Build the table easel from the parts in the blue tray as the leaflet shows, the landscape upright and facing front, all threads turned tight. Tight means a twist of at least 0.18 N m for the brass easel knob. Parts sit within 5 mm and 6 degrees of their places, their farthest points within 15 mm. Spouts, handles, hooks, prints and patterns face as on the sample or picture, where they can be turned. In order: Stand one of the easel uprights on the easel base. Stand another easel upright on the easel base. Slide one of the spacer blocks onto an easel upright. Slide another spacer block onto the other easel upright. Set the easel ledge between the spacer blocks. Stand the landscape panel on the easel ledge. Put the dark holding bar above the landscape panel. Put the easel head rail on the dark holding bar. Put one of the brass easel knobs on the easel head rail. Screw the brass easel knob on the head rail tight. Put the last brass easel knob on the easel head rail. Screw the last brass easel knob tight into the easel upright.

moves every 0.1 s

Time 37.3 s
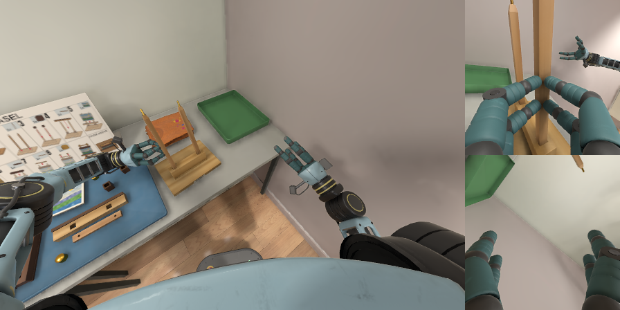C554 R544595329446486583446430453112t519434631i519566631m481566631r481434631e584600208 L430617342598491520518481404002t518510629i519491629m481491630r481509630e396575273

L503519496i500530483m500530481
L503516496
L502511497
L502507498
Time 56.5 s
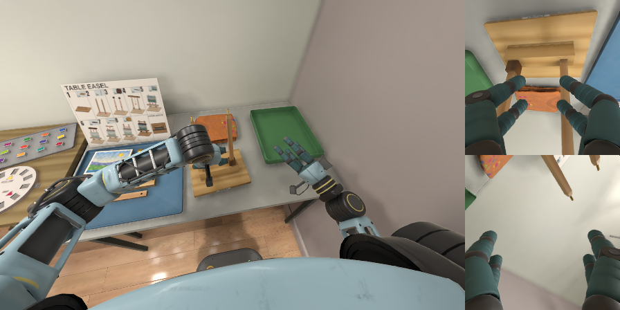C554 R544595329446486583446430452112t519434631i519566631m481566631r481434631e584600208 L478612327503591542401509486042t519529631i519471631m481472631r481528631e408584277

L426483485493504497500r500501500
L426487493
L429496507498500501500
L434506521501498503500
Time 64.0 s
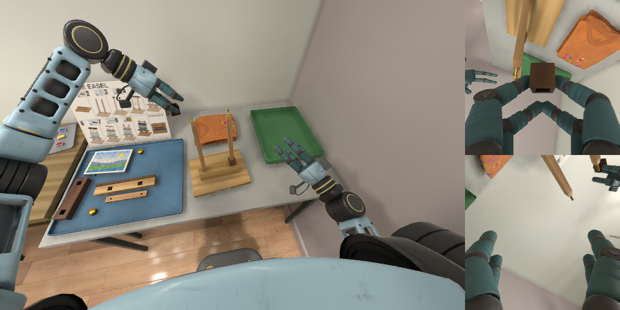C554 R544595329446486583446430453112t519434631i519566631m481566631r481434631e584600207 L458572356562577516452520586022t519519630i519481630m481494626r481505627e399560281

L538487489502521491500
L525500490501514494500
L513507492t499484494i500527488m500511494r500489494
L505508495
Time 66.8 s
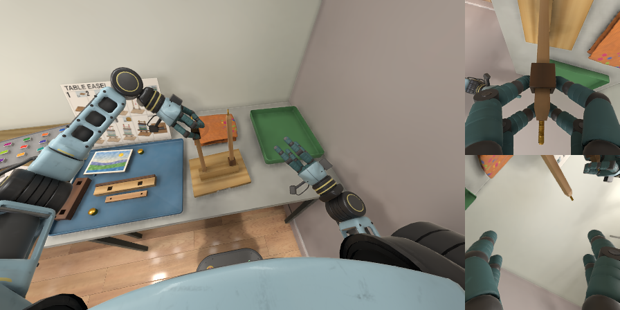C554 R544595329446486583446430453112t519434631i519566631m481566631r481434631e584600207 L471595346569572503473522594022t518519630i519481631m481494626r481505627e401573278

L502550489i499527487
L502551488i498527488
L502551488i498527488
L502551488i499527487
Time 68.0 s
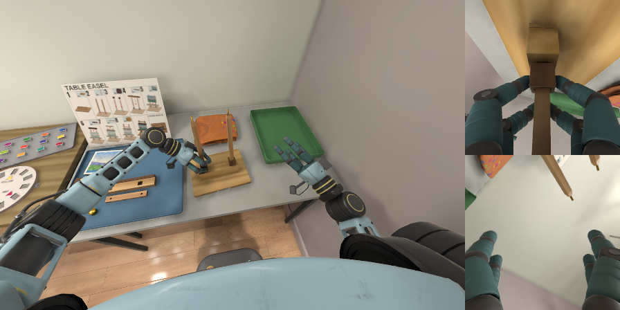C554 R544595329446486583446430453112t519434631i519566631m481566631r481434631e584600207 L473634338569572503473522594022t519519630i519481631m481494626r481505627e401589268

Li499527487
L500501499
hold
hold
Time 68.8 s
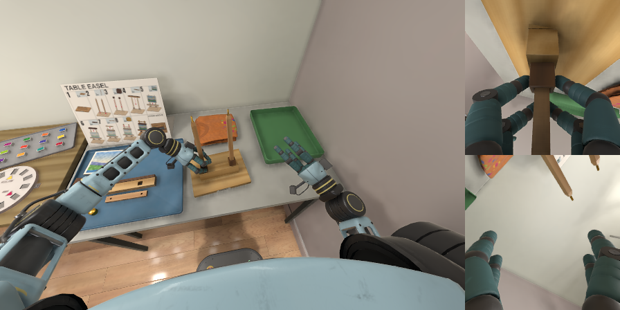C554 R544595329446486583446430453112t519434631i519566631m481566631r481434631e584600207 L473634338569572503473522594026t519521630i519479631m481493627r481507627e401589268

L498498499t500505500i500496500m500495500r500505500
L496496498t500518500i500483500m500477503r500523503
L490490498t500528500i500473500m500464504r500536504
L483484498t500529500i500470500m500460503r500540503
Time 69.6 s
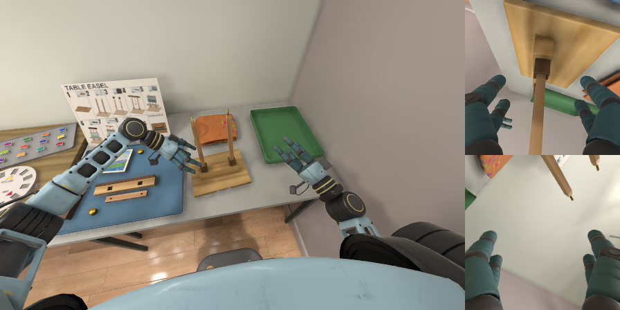C554 R544595329446486583446430453112t519434631i519566631m481566631r481434631e584600208 L459624337566575504462529588094t518556631i519445632m481446631r481554631e394584265

L465497497473468511500m500498500
L467505497470462513500r500501500
L469510497470458514500
L470512496471455514500
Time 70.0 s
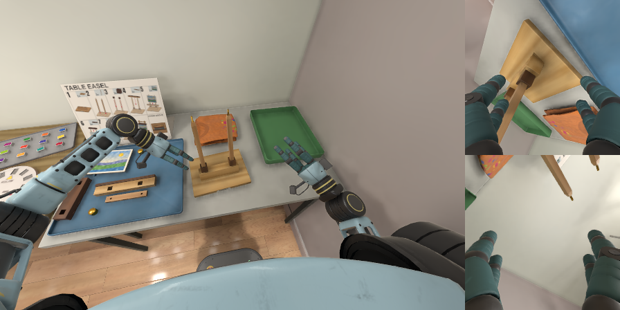C554 R544595329446486583446430453112t519434631i519566631m481566631r481434631e584600207 L447626337552585503424545548095t518556631i519445632m481444631r481556631e391580264

L470511496474453515500e494489500
L469512496476452515500
L469511497478451515500
L469512497480450515500
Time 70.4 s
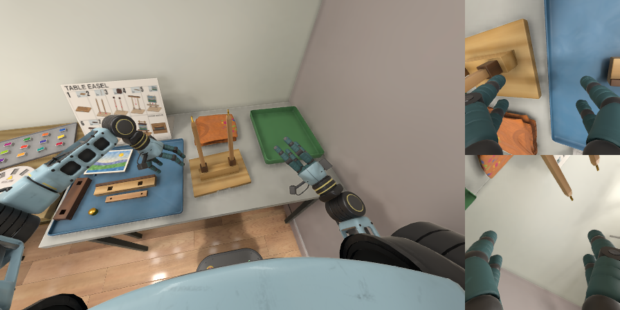C554 R544595329446486583446430453112t519434631i519566631m481566631r481434631e584600208 L436630336534594501407534484095t518556631i519445632m481444631r481556631e389577264

L469511497483449516500
L469511497486448516500
L470512496488448516500
L470512496491447516500
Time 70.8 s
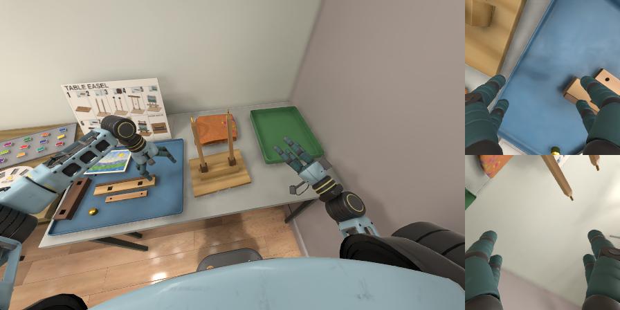C554 R544595329446486583446430453112t519434631i519566631m481566631r481434631e584600207 L424635335515599500432510427095t518556631i519445632m481444631r481556631e388576263

L470512497494447516500
L470512497496447516500e500499501
L471511497498449516500
L473510497500453515500
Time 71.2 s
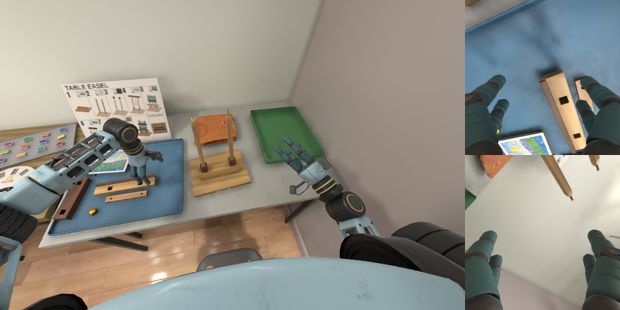C554 R544595329446486583446430453112t519434631i519566631m481566631r481434631e584600207 L413639334496600498488498401095t518556631i519445632m481444631r481556631e388576264

L479508497502462512500
L485506498502473509500
L492503498501485505500
hold
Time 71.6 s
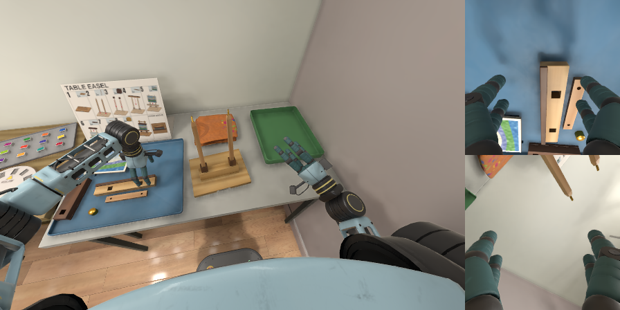C554 R544595329446486583446430453112t519434631i519566631m481566631r481434631e584600207 L408641333487599497519500402095t518556631i519445632m481444631r481556631e389577264

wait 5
L501499500
hold
hold
hold
L500503499
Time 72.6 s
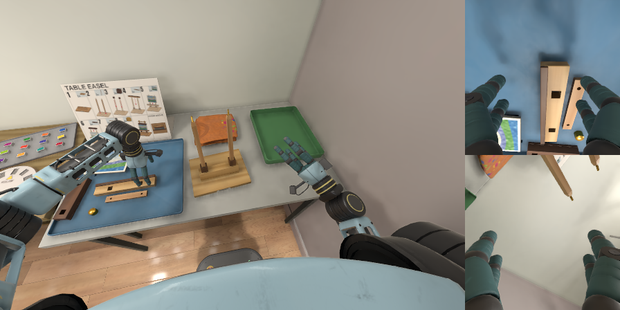C554 R544595329446486583446430453112t519434631i519566631m481566631r481434631e584600207 L408641334487599497520500402095t518556631i519445632m481444631r481556631e389577264

L500508498501500501500
L500515498
L500520498
L500522498
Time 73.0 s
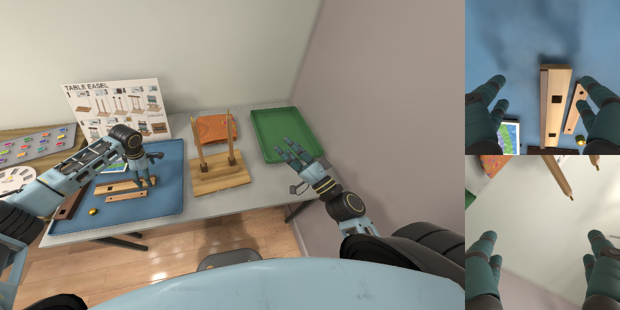C554 R544595329446486583446430453112t519434631i519566631m481566631r481434631e584600208 L408646333486599498520501402095t518556631i519445632m481444631r481556631e390579264

L500520498
L500515500
L500511501
L500507502
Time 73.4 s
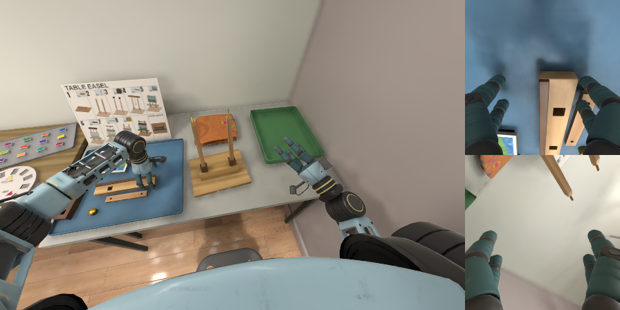C554 R544595329446486583446430453112t519434631i519566631m481566631r481434631e584600207 L408652333486599498520501402095t518556631i519445632m481444631r481556631e392581264

L500504502
hold
hold
L500501499r500498501
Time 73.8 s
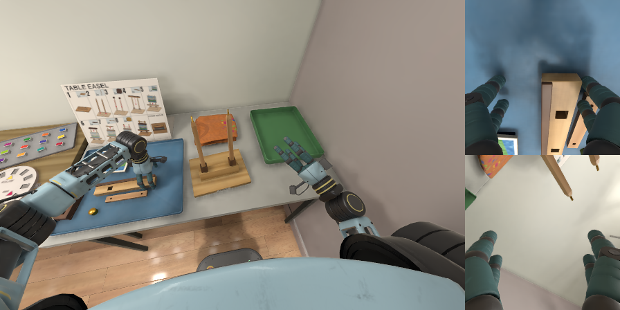C554 R544595329446486583446430453112t519434631i519566631m481566631r481434631e584600208 L408653334486599497519500402095t518556631i519445632m481444631r481558631e392581265

Lr500497501
L500501499
Lt500491500i500507500m500508500r500501501
Lt500483500i500519502m500519502
Li500519501m500519501
Li500519500m500519500r500494500
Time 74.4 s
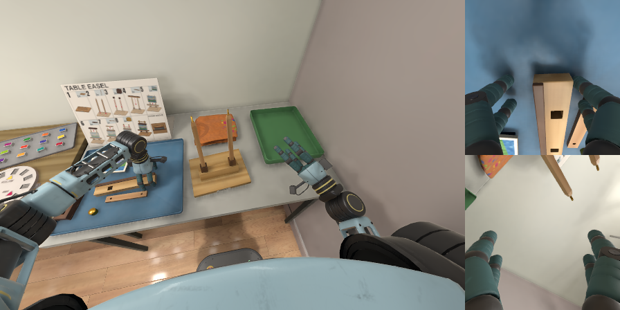C554 R544595329446486583446430453112t519434631i519566631m481566631r481434631e584600208 L408653334486599497519500402067t518542631i519459633m481458633r481559631e392581265

Li500519498m500519498r500489501
Li500518497m500518498
Li500516498m500516498
Li500514498m500514498
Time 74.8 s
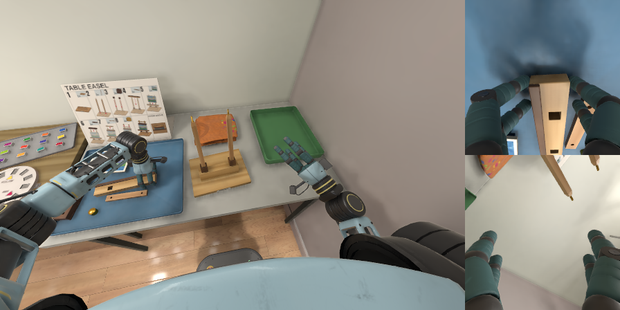C554 R544595329446486583446430453112t519434631i519566631m481566631r481434631e584600208 L408653334486599497520500402045t518540631i519478631m481479631r481550632e392582265

Lt501498500i500514497m500513497
Lt501495500i500515495m500514496
Lt501491500i500516494m500514496r500499500
Lt500486500i500517493m500514495
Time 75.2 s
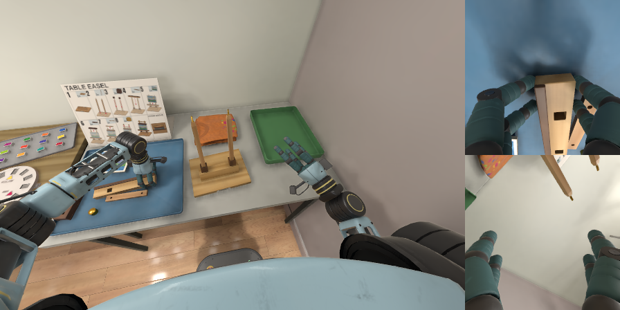C554 R544595329446486583446430453112t519434631i519566631m481566631r481434631e584600207 L408653334486599498520501402043t519544631i519485630m481488630r481549632e392582264

Lt499481499m500515494r500496500
Lt499477499i500517493r500494501
Lt499492500i500506498m500504499r500493500
L500497499t499481498i500523489m500522489r500472498
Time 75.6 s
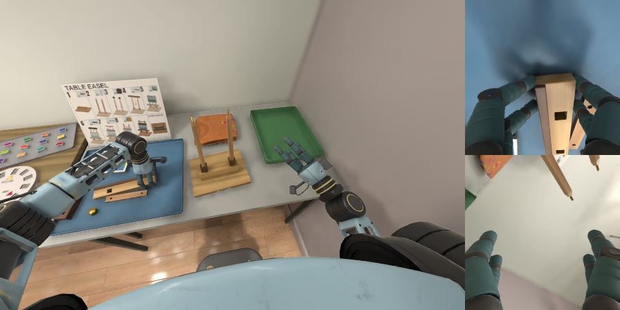C554 R544595329446486583446430453112t519434631i519566631m481566631r481434631e584600208 L408653334486599498520501402042t519544631i519485631m481489630r481549632e392581264

L500492499500500500500t500468493i500538474m500536474r500453490
L501481500500501500500t500463491i500543468m500541467r500448486
L503470501499503500500t500464491r500450487
L507456506500510500500
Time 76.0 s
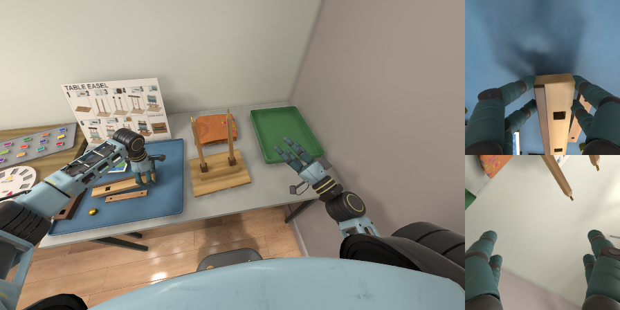C554 R544595329446486583446430453112t519434631i519566631m481566631r481434631e584600207 L408648334486599498518500402040t519542631i519485630m481489630r481546632e391580264

L512445511500519500500
L518438516500532500500e498477513
L524434520500541500500e502474518
L528432521501549500500
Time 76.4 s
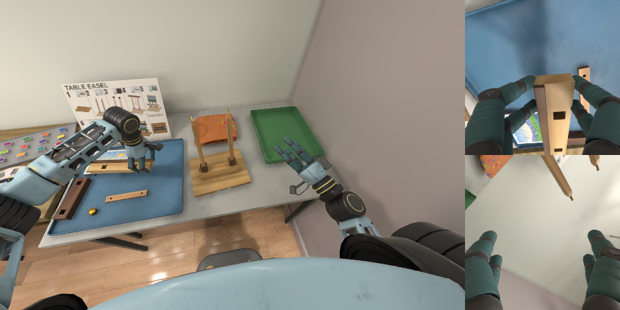C554 R544595329446486583446430453112t519434631i519566631m481566631r481434631e584600207 L413628340487599503485501401040t519542631i519485630m481489630r481546632e390572268

L531431519501553500500
L533432516500555500500
L534434513500557501500
L535437510500558501500
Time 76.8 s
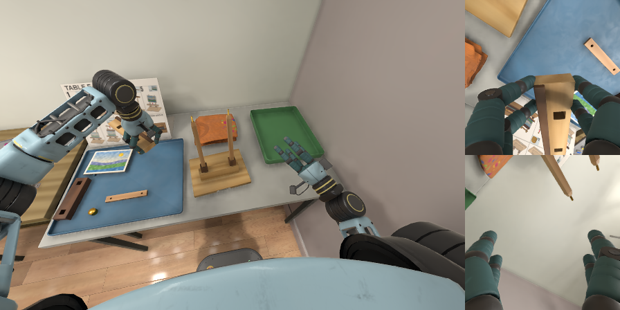C554 R544595329446486583446430453112t519434631i519566631m481566631r481434631e584600207 L425604346492599511428502431040t519542631i519485630m481489630r481546632e393564274

L536441508501559500500
L537446505501559499500
L538451503501559499500e515478515
L538456501501559498500e516479514
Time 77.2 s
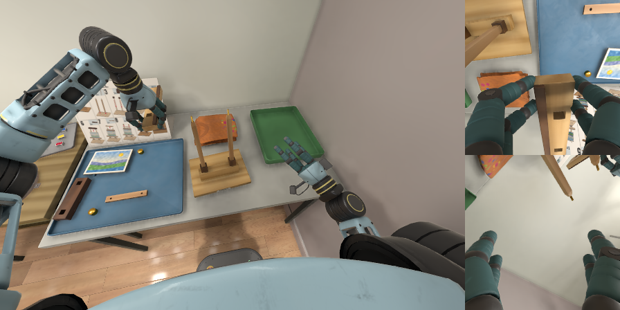C554 R544595329446486583446430453112t519434631i519566631m481566631r481434631e584600207 L438584349502599514400503496040t519542631i519485630m481489630r481546632e398556280

L537462499501559497500e517480514
Re501500502 L536467496499558495500e517478512
L534473493498556493500e518477512
L531478489496553492500m500541466e517477509
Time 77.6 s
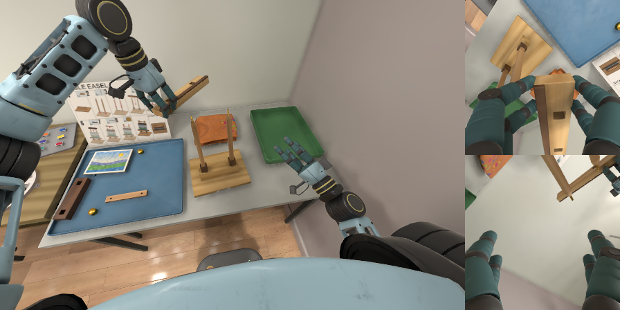C554 R544595329446486583446430453112t519434631i519566631m481566631r481434631e584600207 L451572348515599507422508562040t519542631i519485630m481489630r481546632e404548285

L527483486494549492500e517479507
L520492485494540493500e514485506
L514499486495529494500e508491503
L507506490497517496500e502497501
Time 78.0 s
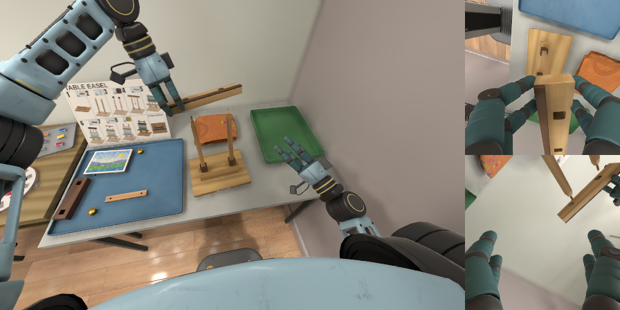C554 R544595329446486583446430453112t519434631i519566631m481566631r481434631e584600207 L459569343523597489463519591040t519542631i519485630m481489630r481546632e409542287

L503508493498508498500e499499499
L501507496
hold
hold
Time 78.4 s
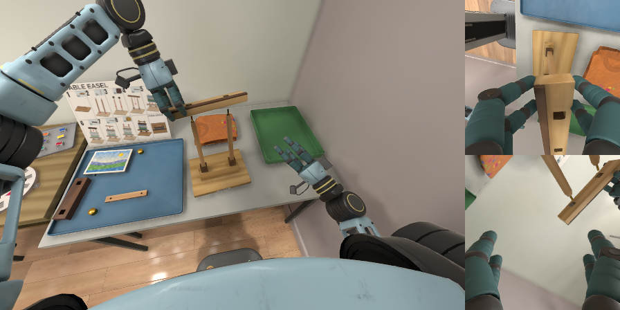C554 R544595329446486583446430453112t519434631i519566631m481566631r481434631e584600207 L460571341523596485470521593040t519542631i519485630m481489630r481546632e409541287

hold
L499501499501501500500
L498503499501503500500
L497507499502506500500
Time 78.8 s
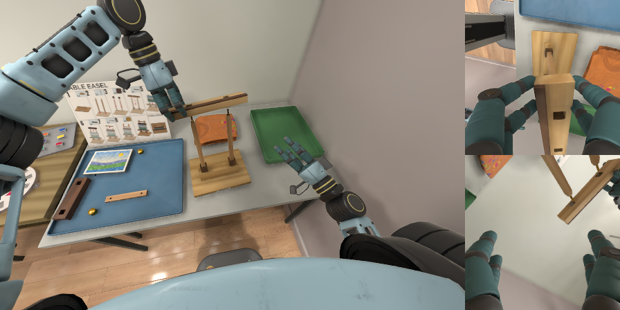C554 R544595329446486583446430453112t519434631i519566631m481566631r481434631e584600207 L460572341523596486472521594040t519542631i519485630m481489630r481546632e408542287

L497510498502508500500
L497513497502508500500
L498514496501506500500
L499516496
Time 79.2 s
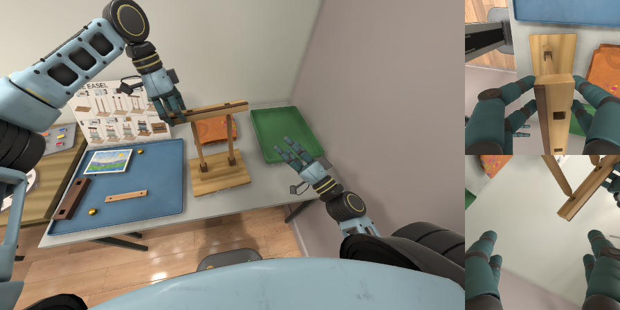C554 R544595329446486583446430453112t519434631i519566631m481566631r481434631e584600207 L459577341521597485480519596040t519542631i519485630m481489630r481546632e407544287

L500517496
L501518496
L501519494
L501524493
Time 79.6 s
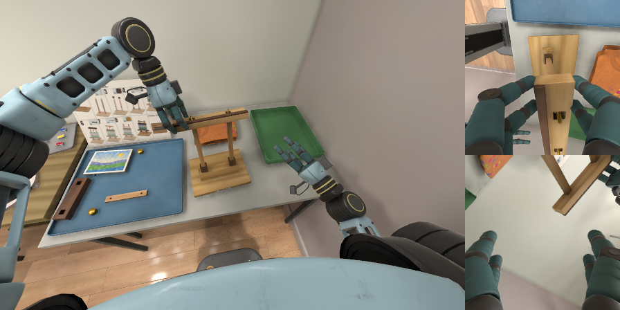C554 R544595329446486583446430453112t519434631i519566631m481566631r481434631e584600207 L459584339521597485481519596040t519542631i519485630m481489630r481546632e406547286

L501529492e493511497
L502536491500501499500
L502541491m500542465
L502544490
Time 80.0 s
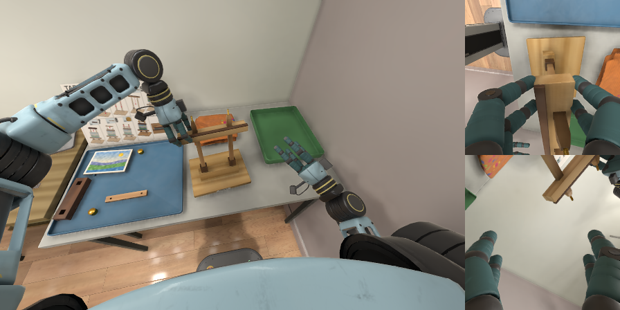C554 R544595329446486583446430453112t519434631i519566631m481566631r481434631e584600207 L460597337521596485482519596040t519542631i519485630m481489630r481546632e403553285

L502545490
L502546489
L502546489
L503544489e497516495
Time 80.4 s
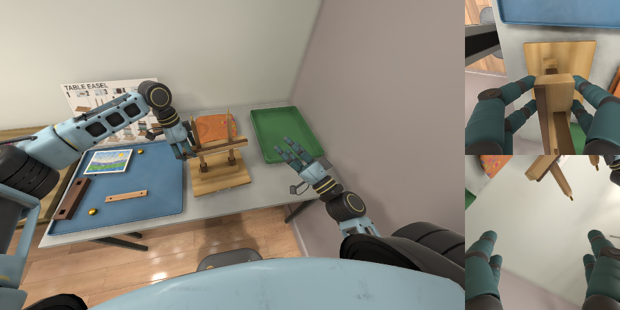C554 R544595329446486583446430453112t519434631i519566631m481566631r481434631e584600207 L461613333521596484482520596040t519542631i519485630m481489630r481546632e401560282

L502541490
L502535492501500500500
L501528493
L501520494
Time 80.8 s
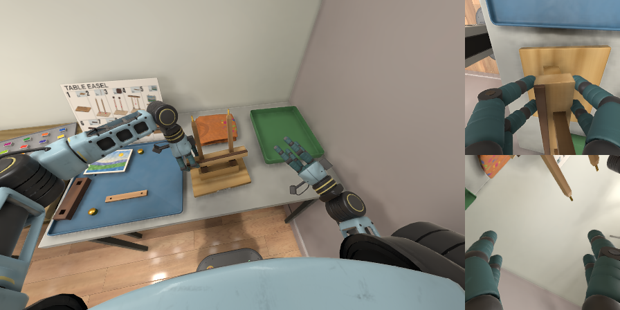C554 R544595329446486583446430453112t519434631i519566631m481566631r481434631e584600207 L461626331521597485482519596040t519542631i519485630m481489630r481546632e401565281

L501514496
L501509497
L500505498
L500502499
